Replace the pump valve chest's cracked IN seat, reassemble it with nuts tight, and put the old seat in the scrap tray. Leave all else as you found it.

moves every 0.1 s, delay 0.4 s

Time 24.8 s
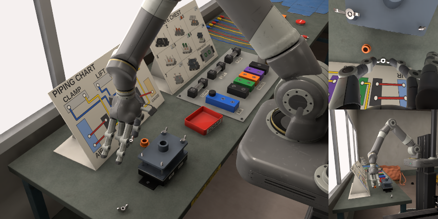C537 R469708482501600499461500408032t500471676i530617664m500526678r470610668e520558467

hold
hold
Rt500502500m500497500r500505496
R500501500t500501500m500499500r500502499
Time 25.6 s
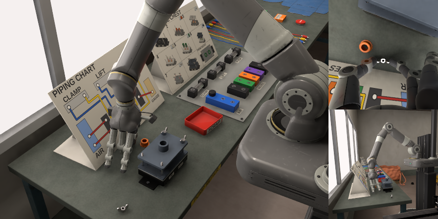C537 R468715483500600500467500406032t500471676i530617664m500526678r470610669e518562469

R500490500t500497500i500502498m500504500r500505496
R501479500500501500500t500498500i500505496r500508494
R503466501500508500500i500506494m500502500r500506495
R505457502500516500500t500499500i500506495m500502500r500511491
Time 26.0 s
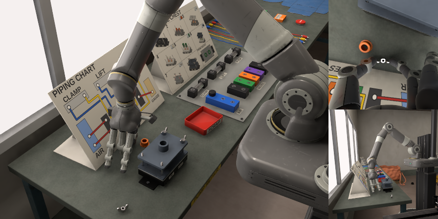C537 R468715483500600500467500406039t500467676i530617664m500529678r470610669e517562469

R510453503500529499500t500499500r500509492
R513454504500541499500r500508493
R515460505499546499500e519475474
R515469505499548500500e515481476
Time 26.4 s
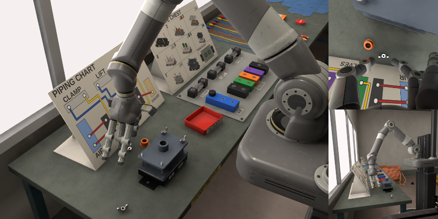C537 R469701484499600501456500410044t500465676i530622659m500532678r470616664e525552465

R515482505500549499500e509488482
R516494504500548499500i500500499e503494487
R515500505500548499500
R515501505500548500500i500501499
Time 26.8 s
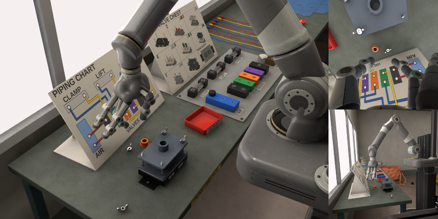C537 R475684486499600500409499458045t500465676i530624657m500533678r470624657e534541454

R516500505500548500500i500503497
R516500505500548500500i500503497
R515501505500546500500i500505496
R514504504500542499500
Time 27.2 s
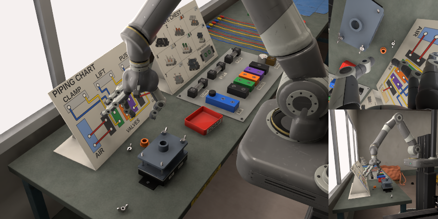C537 R482682488500600500405500532045t500465676i530621661m500533678r470624657e534539449

R509515503500531500500i500505496
R506526502500519500500
R503526501500508500500i500501499
R501519500500502500500
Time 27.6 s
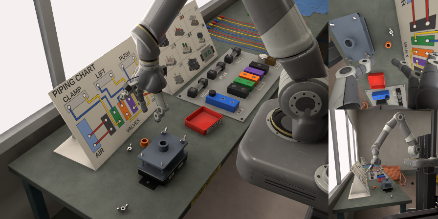C537 R489683490500600500449500586045t500465676i530622659m500533678r470624657e534538445

R500509500
hold
hold
hold
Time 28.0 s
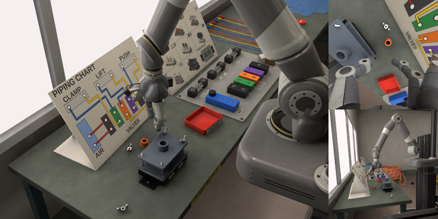C537 R491692490500600500465500594045t500465676i530625657m500533678r470624657e528542447

R501500490
R503500482
R510499480
R520500485500499500500t500498500
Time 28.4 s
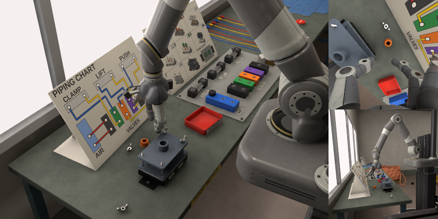C537 R491694490500600500465500594045t500465676i530625657m500533678r470624657e527543448

R528500500
R528500516t500497501
R510500529
R488500533
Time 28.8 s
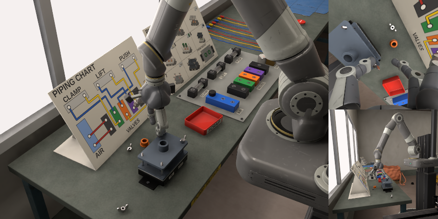C537 R495694483500600500464500593044t500466676i530625657m500533678r470624657e530541445

R470500516
R465500493t500503499
R481499471t500503499
R505500463
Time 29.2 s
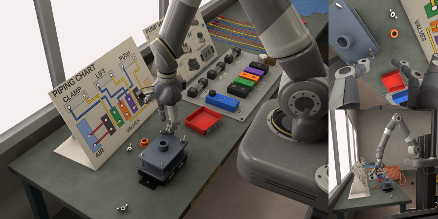C537 R499694493500600500464500593049t500461677i530625657m500533678r470624657e531541451

R526500480
R535500504t500497500
R522500525
R500500535t500498500
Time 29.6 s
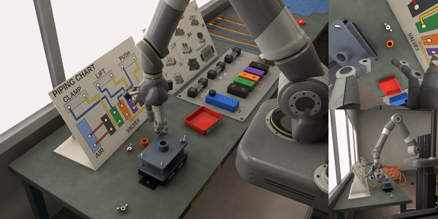C537 R491694486500600500464500593043t500467675i530625657m500533678r470624657e528543447

R477500523
R464500503t500502500
R474499478t500503500
R494500463
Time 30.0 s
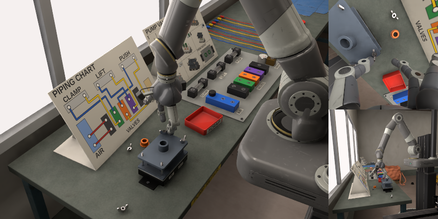C537 R500693492500600500464500593048t500462676i530625657m500533678r470624657e532541450

R519500472
R535500492t500498501
R528500518t500497501
R510500534
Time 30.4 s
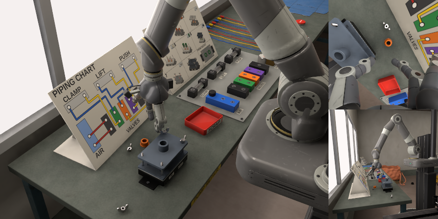C537 R490693488500600500464500593044t500466675i530625657m500534678r470624657e528543448

R485500529e487511509
R467500512e481512497
R469500486t500503500
R484500466t500503500
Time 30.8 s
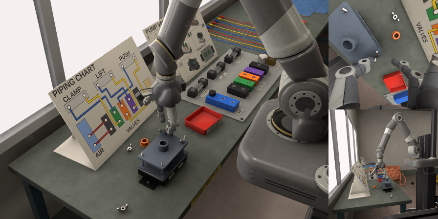C537 R501693490500600500464500593048t500462677i530625657m500533678r470624657e533540450

R511499467
R532500482t500498500
R532500509
R519500530t500497500
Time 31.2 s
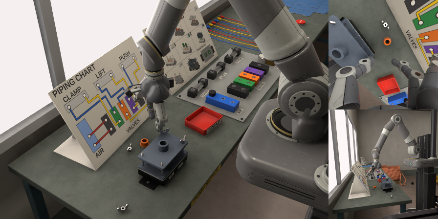C537 R490693488500600500464500593044t500466676i530625657m500534678r470624657e527543446

R493500532
R472500522
R468499497t500502499
R476499473t500502499
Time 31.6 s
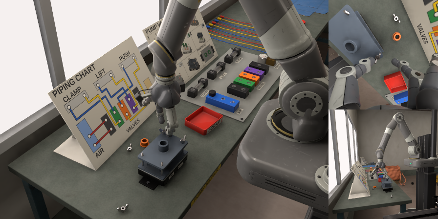C537 R501693489500600500464500593047t500463676i530625657m500534678r470624657e533540448

R496500469t500501500
R512500477t500499500
R513500483
R507499486t500499500
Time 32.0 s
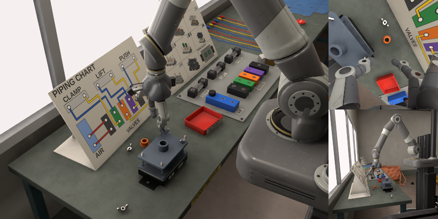C537 R492693491500600499464501593045t500465675i530625657m500534678r470624657e528543449

R510500491
R515499497
R512499501
hold
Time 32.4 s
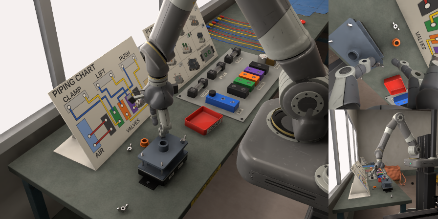C537 R495693481500600500464500593045t500465675i530625657m500534678r470624657e531540443

hold
hold
R500500500
hold
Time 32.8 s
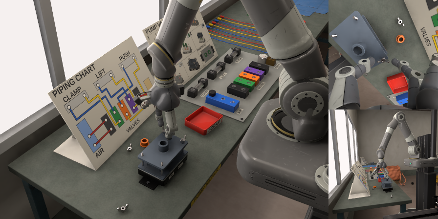C537 R499693480500600500464500593045t500465675i530625657m500534678r470624657e533538443

hold
Rt500507501m500491500
R501500501t500511501m500488500
Rt500511500
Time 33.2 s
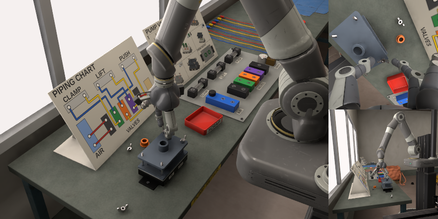C537 R499693480500600500464500593045t500465675i530625657m500534678r470624657e533538443

Rt500504499i500498502m500495498r500498502
Ri500495504m500495498r500494505
Ri500494505m500496498r500493506
Ri500495504r500492506
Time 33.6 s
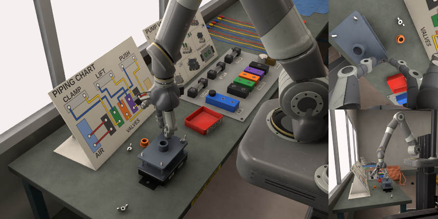C537 R499693480500600500464500593031t500471677i530625657m500526679r470624657e533538443

Ri500493505r500493506
R500498500r500494505
R500492500i500494504
R500485500i500496503r500501499
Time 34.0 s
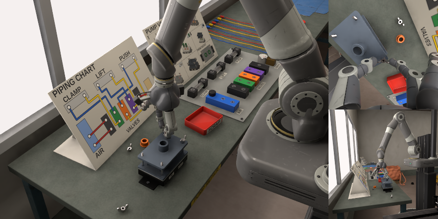C537 R499693480500600500464500593032t500471676i530620661m500526678r470619662e533538443

R501482501500501500500
R501486505500504500500
R503500519500511499500i500499501r500499500
R505515534500519499500
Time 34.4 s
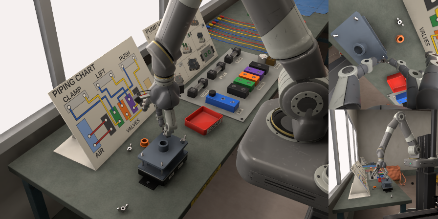C537 R499690480500600500464500593032t500471676i530613666m500526678r470613667e534538443

R508532547500526500500r500497502
R509544553500528500500r500497502
R508549543500523500500
R505547527501515501500
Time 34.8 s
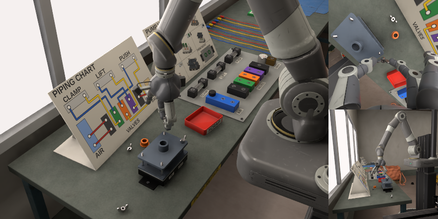C537 R500689488501600500480500598032t500471676i530611668m500526678r470613666e534538444

R503535511501507501500
R501522503501502501500
R500511500
hold
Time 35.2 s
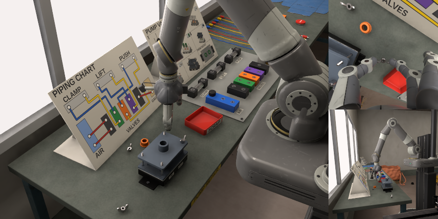C537 R504709507501600499514501599032t500471676i530611668m500526678r470611668e521554462

hold
hold
Rt500502499m500497499
R500501500t500501500m500499500
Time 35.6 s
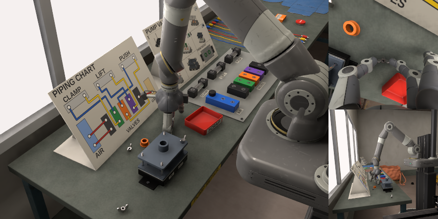C537 R504715507500600499516500599032t500471676i530611668m500526678r470610668e519558466

Rt500499500m500501500
Rt500498500m500502500
Rt500496500m500503500
R500498500t500495500m500504500
R500489500i500507495m500505500r500507495
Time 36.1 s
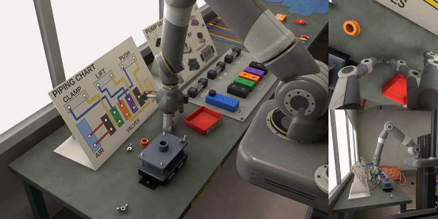C537 R504716507500600500516500599033t500470676i530611668m500527678r470610668e519558466

R500478498i500510492r500510493
R502465491500499500500i500511491r500511492
R504456482500498500500t500499500i500508494r500508494
R508453466500497500500i500505496m500501500r500505496
R511456453500496499500
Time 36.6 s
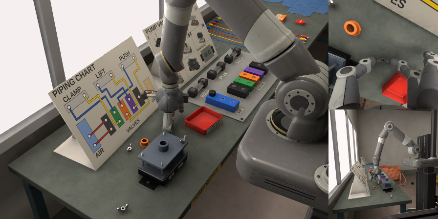C537 R504714507500600500516500599041t500466676i530612667m500531678r470611667e520557465

R511469451500496499500i500501499
R509485457499496499500
R506501473499497499500
R503511488
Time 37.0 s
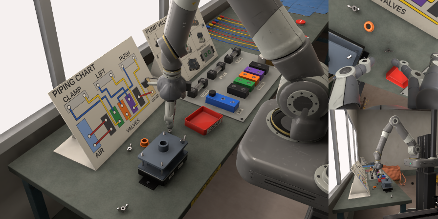C537 R506693496499600501513500599045t500465676i530624658m500533678r470624658e533539446

R501516496
R500516499
R500510500
hold
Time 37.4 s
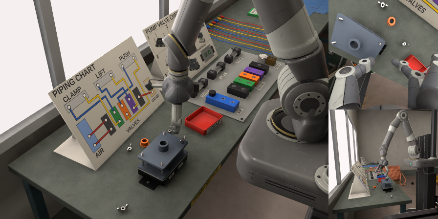C537 R510688481499600501508499600045t500465676i530624657m500533678r470624657e538535439

R501500500
hold
R500500499
R500500491
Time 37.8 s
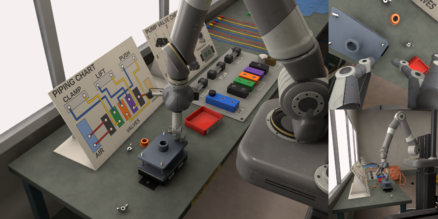C537 R510694480500600500508500600045t500465676i530624657m500533678r470624657e535537442

R502500483
R511500481
R521500485
R528499500
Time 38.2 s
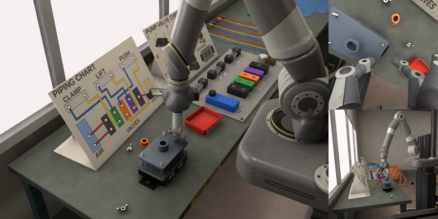C537 R510694480500600500508500600045t500465676i530624657m500533678r470624657e535537442

R527499516t500498500
R509500529
R488500532t500501500
R471500515t500503500
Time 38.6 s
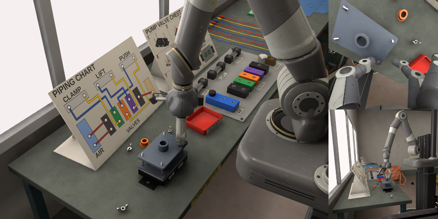C537 R516694473500600500508500600045t500465676i530624657m500533678r470624657e540534440

R465500493t500504500
R480500473
R503500464
R525499478500500500500
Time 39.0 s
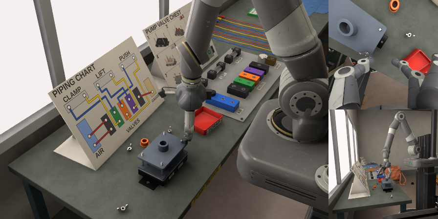C537 R517694484500600500508500600048t500462676i530624657m500533678r470624657e537536445

R536500500t500497500
R524500522t500497500
R503500535
R479500526
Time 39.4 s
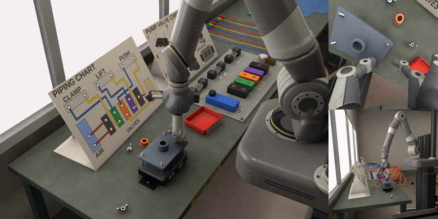C537 R512694474500600500507500600043t500467676i530624657m500533678r470624657e538535439

R465500507
R472499483t500503499
R489500465
R514500469
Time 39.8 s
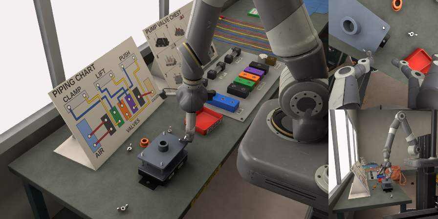C537 R519694483500600500508500600048t500462676i530624657m500533678r470624657e538536445

R532500485
R531500510t500497501
R518500530
R492500531
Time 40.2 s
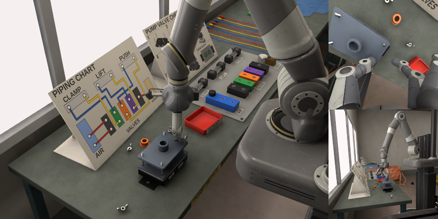C537 R510693475500600500507500600043t500467675i530624657m500533678r470624657e537535439

R471500520
R467499495t500503500e482507487
R476499473e490501477
R500500466
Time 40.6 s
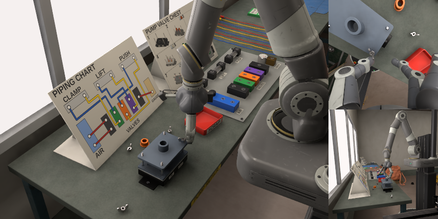C537 R521693479500600500508500600048t500462676i530624657m500533678r470624657e541534444

R524500473
R533500497t500497501
R529500520
R505500531t500499500
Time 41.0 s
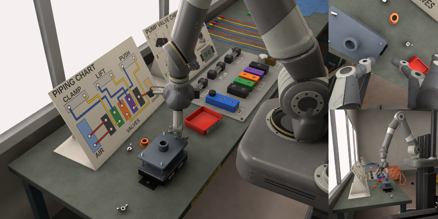C537 R509693478500600500507500600043t500467676i530624657m500534678r470624657e536536439

R481500529
R469500508t500502499
R469500485t500503499
R485499474
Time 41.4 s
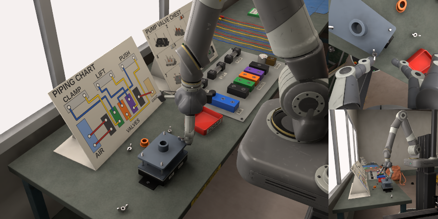C537 R521693479500600500508500600048t500462677i530624657m500534678r470624657e540535444

R502500473
R504500477
R500499483t500498500
R505500487
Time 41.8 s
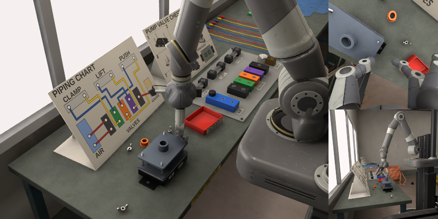C537 R511693482500600500507500600044t500466676i530624657m500534678r470624657e535537442

R512500491
R511499495
hold
hold
